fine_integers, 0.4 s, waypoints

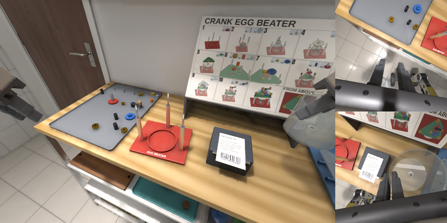R 358 -301 236, 43 7 -90, 17 -99 1, 5. L 376 299 228, 33 -6 -94, -17 -99 0, 27. Base. Camera 127 -2 420, 80 -2 -60, -2 -100 0
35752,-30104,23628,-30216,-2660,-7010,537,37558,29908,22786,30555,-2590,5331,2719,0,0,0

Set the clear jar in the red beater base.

39241,-15736,25301,-29434,-5244,-6834,0,37564,29928,22800,30544,-2591,5327,2719,0,0,-2
